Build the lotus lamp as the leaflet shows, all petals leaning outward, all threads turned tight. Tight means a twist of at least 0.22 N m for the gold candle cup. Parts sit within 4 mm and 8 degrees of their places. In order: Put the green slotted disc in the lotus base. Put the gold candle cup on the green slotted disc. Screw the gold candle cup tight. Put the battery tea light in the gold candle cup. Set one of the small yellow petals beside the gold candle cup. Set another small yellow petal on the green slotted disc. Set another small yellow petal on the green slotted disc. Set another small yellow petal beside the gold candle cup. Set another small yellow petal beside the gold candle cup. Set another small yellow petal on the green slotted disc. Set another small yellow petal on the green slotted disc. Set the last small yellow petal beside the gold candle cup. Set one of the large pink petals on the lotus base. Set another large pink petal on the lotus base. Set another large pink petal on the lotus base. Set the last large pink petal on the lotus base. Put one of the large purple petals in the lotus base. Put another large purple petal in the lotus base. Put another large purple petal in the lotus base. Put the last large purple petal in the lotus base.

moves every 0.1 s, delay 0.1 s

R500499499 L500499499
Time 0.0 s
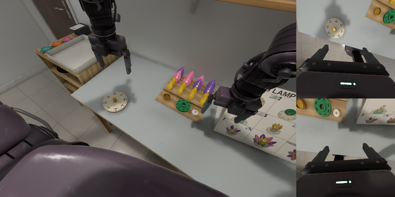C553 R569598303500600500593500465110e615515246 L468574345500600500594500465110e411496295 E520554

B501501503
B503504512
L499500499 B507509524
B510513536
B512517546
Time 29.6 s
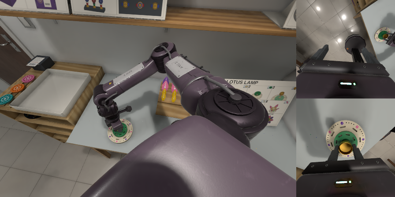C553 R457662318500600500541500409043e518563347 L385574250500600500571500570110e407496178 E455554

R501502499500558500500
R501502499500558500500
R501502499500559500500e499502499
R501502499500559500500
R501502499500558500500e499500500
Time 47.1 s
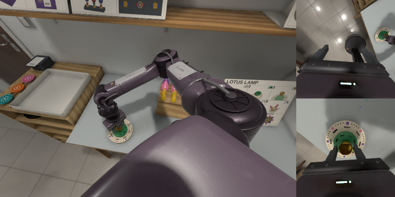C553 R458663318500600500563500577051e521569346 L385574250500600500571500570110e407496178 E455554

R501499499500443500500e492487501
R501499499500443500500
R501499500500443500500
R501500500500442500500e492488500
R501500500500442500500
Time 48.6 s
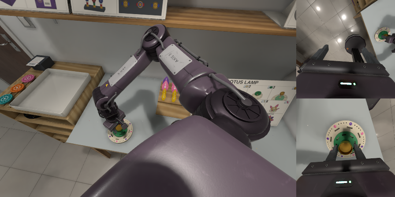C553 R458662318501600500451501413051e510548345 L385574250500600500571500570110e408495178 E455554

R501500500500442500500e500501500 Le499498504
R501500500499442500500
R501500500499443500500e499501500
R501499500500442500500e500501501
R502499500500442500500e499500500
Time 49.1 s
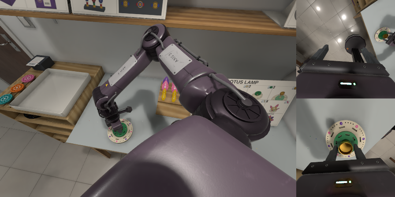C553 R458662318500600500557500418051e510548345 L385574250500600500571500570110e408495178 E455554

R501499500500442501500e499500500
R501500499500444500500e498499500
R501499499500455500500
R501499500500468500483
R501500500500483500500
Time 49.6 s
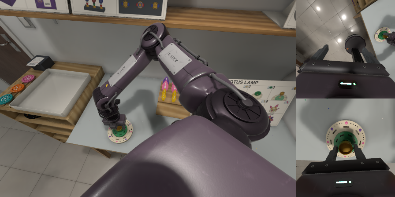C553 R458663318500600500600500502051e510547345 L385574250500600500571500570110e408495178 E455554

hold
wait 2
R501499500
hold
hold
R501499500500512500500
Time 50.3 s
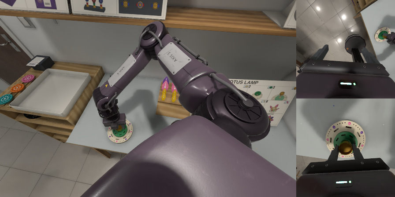C553 R458663318500600500599500511043e509546345 L385574250500600500571500570110e408495178 E455554

R501499500500527500500
R501499500500541500500
R501499500500552500500
R501499500500557500500
R501499500500557500500
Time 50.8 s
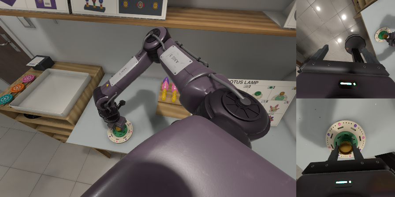C553 R458663318500600500588500453043e512551346 L385574250500600500571500570110e408495178 E455554

R501499499500558500500
R501499499500558500500
R501499499500557500500e504510500
R501499499500558500500
R501499499500558500500
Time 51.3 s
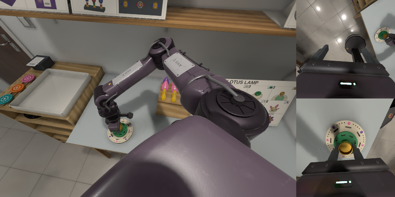C553 R458663318500600500497500400043e517559346 L385574250500600500571500570110e408495178 E455554

R501499499500557500500
R501499499500557500500
R501499499500558500500
R501499499500558500500
R501499499500558500500e501508498
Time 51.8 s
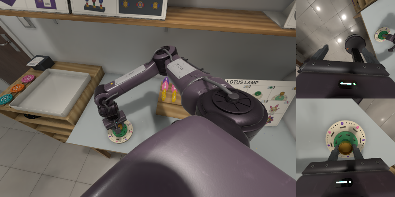C553 R458663318500600500409500458043e520566346 L385574250500600500571500570110e408495178 E455554

R501499499500558500500e497500499
R501499499500557500500
R501499499500558500500e496499499
R500499499500558500500e497498500
R500499499500558500500e497500499
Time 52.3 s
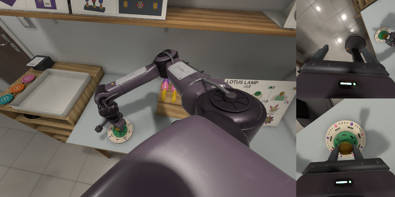C553 R458663318500600500423500564043e521568346 L385574250500600500571500570110e407495178 E455554

R500499499500558500500e499500500
R500499499500557500500e498502499
R500499499500558500500e498499500
R500499499500558500500
R500499499500556500500e501507498
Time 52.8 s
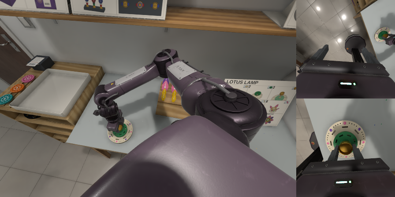C553 R458663318500600500523500597043e521568346 L385574250500600500571500570110e407495178 E455554

R500499500500546500500
R500499500500532500510
R500499500500517500508
hold
R500499500500501500500
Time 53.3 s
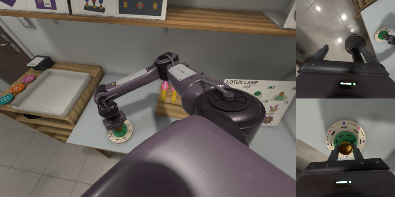C553 R458663318500600500582500557043e522572345 L385574250500600500571500570110e407496178 E455554

hold
hold
hold
hold
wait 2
R501499499500488500500
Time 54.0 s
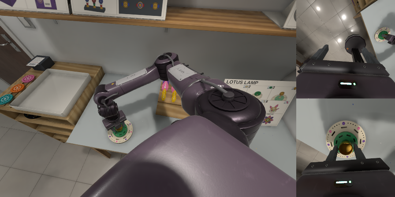C553 R458663318500600500583500556051e522572345 L385575250500600500571500570110e407496178 E455554

R501499499500475500500
R501499500500462500500
R502500500500452500500e495490502
R502500499500448500500
R501499500500447500500
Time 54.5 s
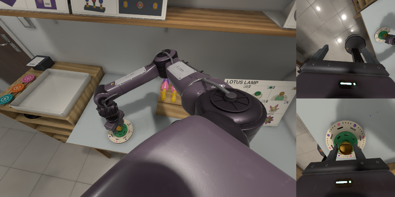C553 R458663318500600500531500595051e521569346 L385574250500600500571500570110e407495178 E455554

R501499500500446500500e493488501
R501499499500446500500
R501499499500447500500
R501499499500447500500e492488500
R501499500500446500500
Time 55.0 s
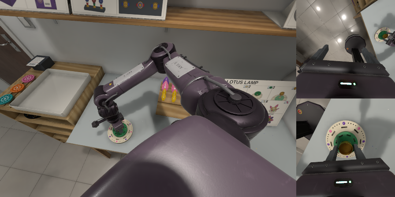C553 R458663318501600500434500576051e518563346 L385574250500600500571500570110e407495178 E455554

R501499500500449500500
R501500500500459500500
R501500500500470500484
R501499500500484500500e497494500
R501499500
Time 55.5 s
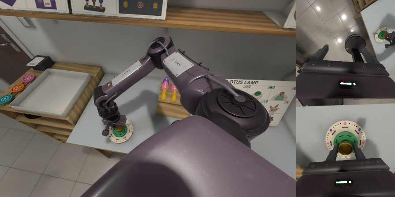C553 R458663318500600500400500508051e515557346 L385574250500600500571500570110e408495178 E455554

hold
hold
hold
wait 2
R501500499500510501490
R501500499500522501500
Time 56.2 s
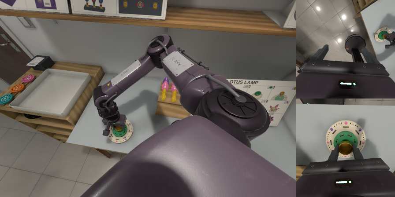C553 R458663318501600500400501509042e515556346 L385574250500600500571500570110e407495178 E455554

R501500499500535501500
R501500499500545501500e505510500
R501500499500548501500
R501500499500549501500
R500500499500549501500
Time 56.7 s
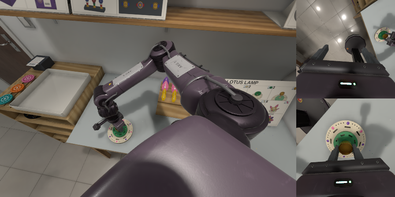C553 R458663318501600500434501575042e517561346 L385574250500600500571500570110e408495178 E455554

R500501499500549501500e503509499
R500501499501549501500
R500501499501549501500
R500501499501549501500
R501501500501547500500
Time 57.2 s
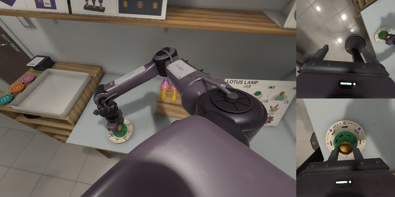C553 R458663318500600499523501597042e520567346 L385574250500600500571500570110e407495178 E455554

R501501500501538500500e500506498
R501501500501528500500
R501501500501515500500
hold
hold
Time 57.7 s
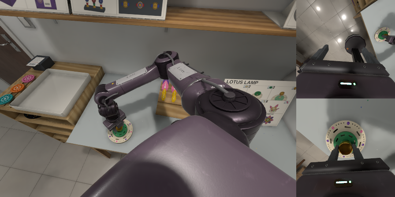C553 R458663318500600499568501573042e522570345 L385574250500600500571500570110e407495178 E455554

R501501500501501500514
hold
hold
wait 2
R500500499
R501498499
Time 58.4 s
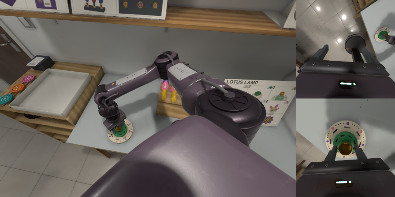C553 R458664318500600500569500573056e522570345 L385574250500600500571500570110e407495178 E455554

R501493499
R502487500e498488503
R507476502e501475507
R515467504e509468509
R533469507e526466510
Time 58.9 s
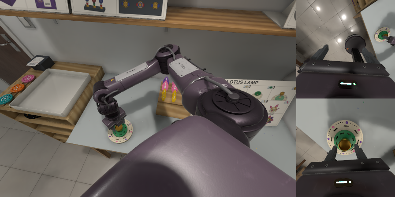C553 R460655319500600500569500572056e522564347 L385574250500600500571500570110e408495178 E455554

R549476511500501500500e545471509
R559487513500506500500e558485504
R563496514499512500500e565496496
R563501514499521500500e569498489
R562502514500529500500
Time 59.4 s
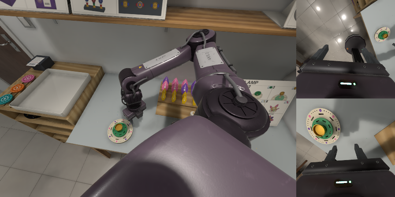C553 R488647325500600500578500562056e549553349 L385574250500600500571500570110e407496178 E455554

R562502514500532499500
R562503514500533499500
R562503514500533500500
R563503514500533500500
R563503514500534499500e547493450
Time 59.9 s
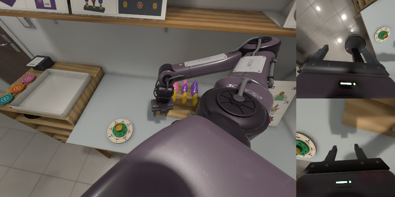C553 R523649333499600500600501504056e587550331 L385574250500600500571500570110e407496178 E455554

R562502514500533499500e538495450
R561502514500529500500
R561503513501523500500
R558503512501513499500
R552503512500505499500e509496474
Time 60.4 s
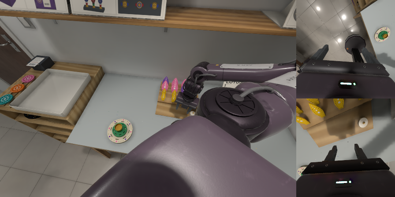C553 R557651341500600500588500453056e607546303 L385574251500600500571500570110e406495179 E455554

R544505510500501500500
R535505508
R525506504
R516506502
R508503501
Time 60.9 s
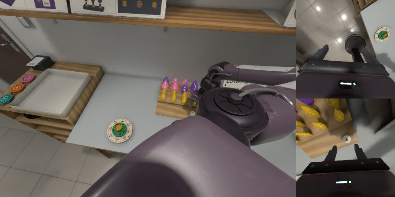C553 R577653346500600500587500451056e610543294 L385573251500600500571500570110e407495179 E455554

hold
hold
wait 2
R499500498
R499499497
R499499497
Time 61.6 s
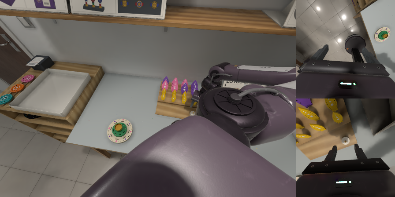C553 R578654346500600500587500451056e610543294 L385574251500600500571500570110e407495179 E455554

hold
hold
hold
R500514499
R500530500
R500535500e495512520
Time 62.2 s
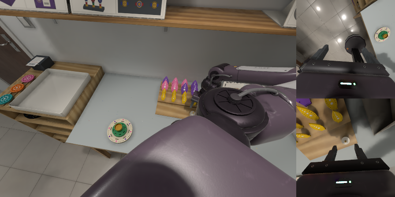C553 R578657346500600500587500451056e609543295 L385574251500600500571500570110e407495179 E455554

R500532500
R500521499
R500510498
R500503498
hold
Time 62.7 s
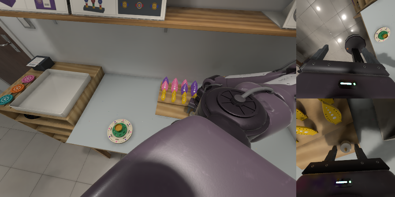C553 R578672346500600500587500451056e607548303 L385575251500600500571500570110e406496178 E455554

hold
R500499499500500500460
R500499499500500500460
R500499499500500500460
hold
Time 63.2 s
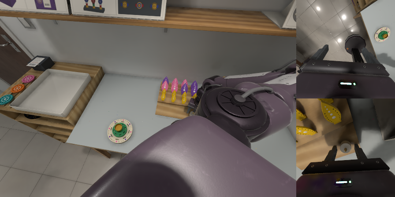C553 R578673346500600500587500451056e607548304 L385575251500600500571500570110e406496178 E455554

R500499499500500500460
R500499499500500500460
hold
hold
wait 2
R500495499
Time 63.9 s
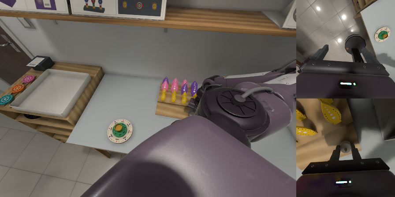C553 R578672346500600500587500451035e607548304 L385575251500600500571500570110e406496178 E455554

R498491498
R490488496
R480488494
R466488491500497500500
R454489488500491500500
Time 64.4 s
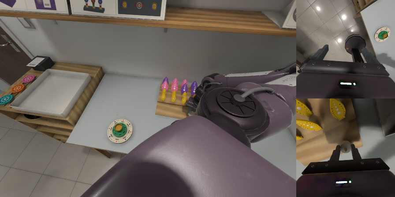C553 R573668345500600500587500451035e607548302 L385575251500600500571500570110e406496179 E455554

R446490486500482500500e490506523
R441491485500472500500
R439491485500466500500
R439492484500463500500
R440492484500462500500
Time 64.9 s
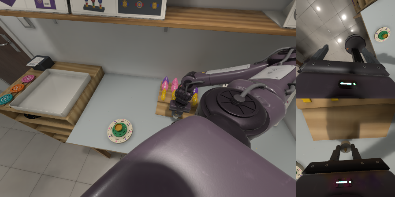C553 R543662338500600500600500490035e599549317 L385574251500600500571500570110e407495179 E455554

R440492484500462500500
R439491484500463501500e443503544
R439491484500463501500e437501539
R440491485500462500500
R439492484500462500500
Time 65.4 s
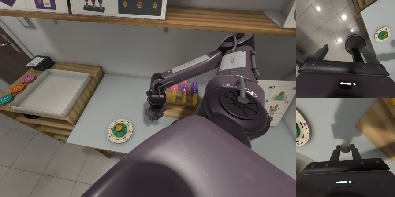C553 R509658330500600500580500560035e572552342 L385574250500600500571500570110e407495178 E455554

R438491484500462500500
R440492485500464500500e431498510
R444493485500472501500e435495502
R448494486500481501500
R457496489500490500500
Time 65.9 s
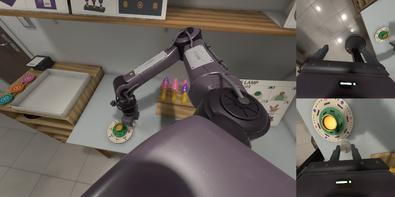C553 R476654322500600500525500597035e535551350 L385574250500600500571500570110e408495178 E455553

R466498491500496500500
R476502494
R485504496
R494502498
R499500499
